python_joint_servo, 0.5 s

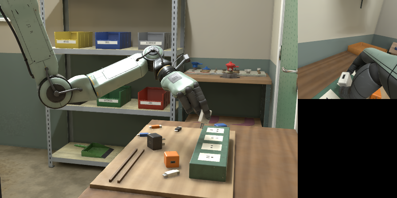R joints -30 11 101 -54 -89 99, 637 106 939, 53 -3 -85, 29 -93 22, 17, tips 20 31 148, 20 81 150, 8 54 76, -13 51 67. Torso joints 684. Base. Camera 641 -974 1201, -16 97 -20, 99 16 1
arm.servo_j([-0.523, 0.184, 1.769, -0.940, -1.559, 1.720])
arm.gripper.move(0.017)
arm.move_thumb(0.020, 0.031, 0.148)
arm.move_index(0.020, 0.081, 0.150)
arm.move_middle(0.008, 0.054, 0.076)
arm.move_ring(-0.013, 0.051, 0.067)
torso.move(0.684)
base.move(0.000, 0.000, 0.000)

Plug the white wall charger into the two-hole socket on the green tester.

arm.servo_j([-0.443, 0.168, 1.655, -0.977, -1.487, 2.290])
arm.gripper.move(0.002)
arm.move_thumb(0.021, 0.041, 0.146)
arm.move_index(0.022, 0.071, 0.148)
arm.move_middle(0.008, 0.053, 0.076)
